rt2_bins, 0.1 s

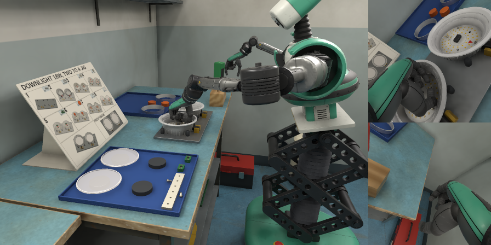R 383 -518 899, 1 -1 -100, 99 -17 1, 35, tips 15 13 125, 15 81 125, 6 43 74, -10 40 66, -22 39 59. L 525 138 808, -4 -8 -100, -88 47 0, 5, tips 18 -33 106, 18 -61 108, 6 -43 74, -10 -40 64, -22 -39 59. Base. Camera 263 1178 1229, 22 -91 -36, -97 -24 0

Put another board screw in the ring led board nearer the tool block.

0 128 128 128 128 128 128 162 128 128 128 128 128 128 128 128 128 128 128 128 128 128 128 128 128 129 128 128 128 243 128 128 128 128 128 128 128 128 128 128 128 129 128 128 128 128 128 128
